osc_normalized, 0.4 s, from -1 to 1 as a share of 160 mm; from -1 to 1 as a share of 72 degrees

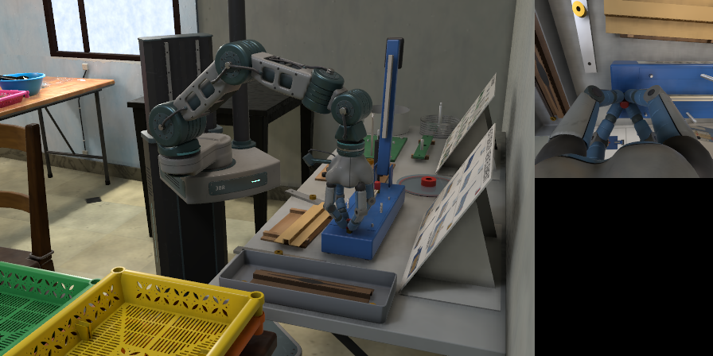R 588 125 86, 0 0 -100, 10 99 0, 12, tips 0 -13 157, 15 0 158, 0 18 158, -16 0 158. Base. Camera 1571 -578 613, -84 43 -33, 46 89 -2

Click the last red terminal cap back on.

[0.000, 0.000, 0.000, 0.000, 0.000, 0.000, 0.43, 0.000, -0.121, 0.006, 0.118, 0.000, 0.002, 0.000, 0.094, -0.001, -0.097, 0.000, 0.003, 0.000, 0.000, 0.000]
